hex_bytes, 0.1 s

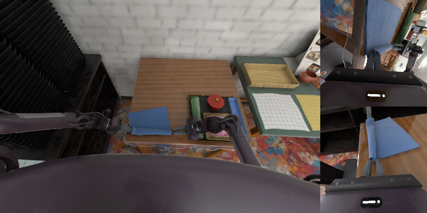R 94 699 235, -81 59 4, 7 3 100, 13. L -170 705 246, 84 54 -4, 54 -83 14, 3. Base. Head 3 60. Camera 1433, 0 87 50, 100 0 0

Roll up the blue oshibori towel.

8047F67EE800800800E0D800800800800800800F79800800800800800
